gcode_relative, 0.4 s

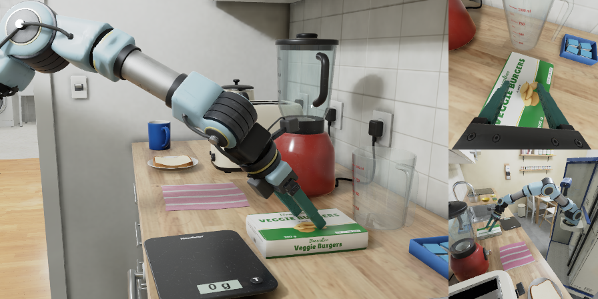R 601 -769 50, 56 -33 -76, -51 -86 0, 59. Camera -129 -1054 338, 83 52 -21, 54 -84 1

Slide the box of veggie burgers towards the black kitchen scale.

G91 G1 X54.7 Y54.0 Z-0.1 A0.5 B0.1 C0.1 S60.0
